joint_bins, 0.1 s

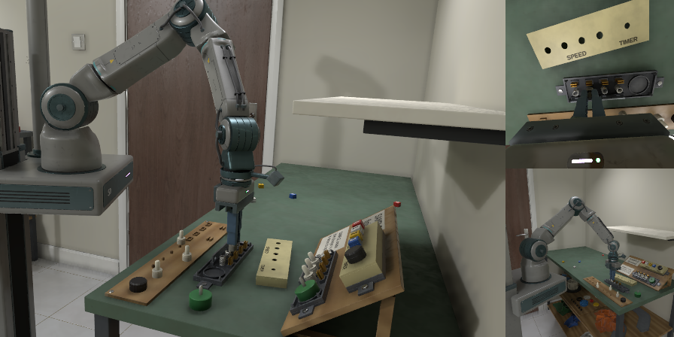R joints -1 50 -41 108 49 41 -48, 483 -247 841, 0 0 -100, -37 -93 0, 7. Torso joints 536. Base. Camera 451 -1057 1164, 8 98 -20, 100 -7 6

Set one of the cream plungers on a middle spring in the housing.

128 128 128 128 128 128 128 1 128 128 128 128
